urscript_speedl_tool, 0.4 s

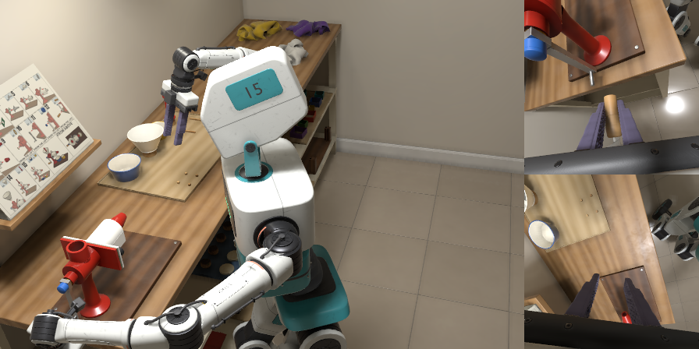R -345 945 1617, -29 95 -6, 64 15 -76, 48. L -582 1200 1030, -17 82 54, 86 40 -33, 23. Base. Camera 1264, -4 56 82, 100 7 0

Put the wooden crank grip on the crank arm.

speedl(in_tool([0.000, 0.000, 0.000, 0.00, 0.00, 0.00]), a=5) # right
rq_move(159) # right
speedl(in_tool([0.019, -0.068, 0.067, 0.21, 0.30, 0.04]), a=5) # left
rq_move(255) # left
set_base([0.000, 0.000, 0.000])
